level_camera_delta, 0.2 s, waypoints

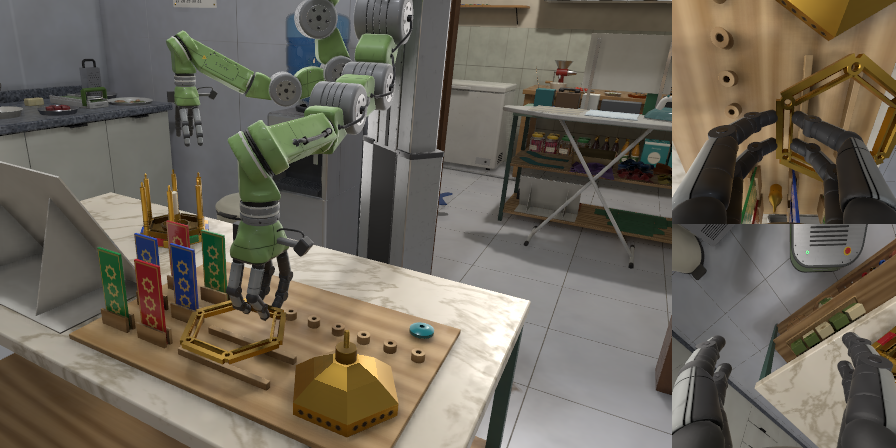R -431 314 1534, 0 100 0, 43 0 -90, 126, tips 18 -74 147, 18 74 147, -18 74 147, -18 -74 147. L -108 422 734, 0 100 0, -48 0 -88, 13, tips 18 15 146, 18 -14 146, -18 -14 146, -18 15 146. Base. Camera 1315, 1 35 94, 100 -3 0

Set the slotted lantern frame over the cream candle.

R500500501500500500500 L495446509500499500487t500484493i500524489m500524488r500475488 B500500500
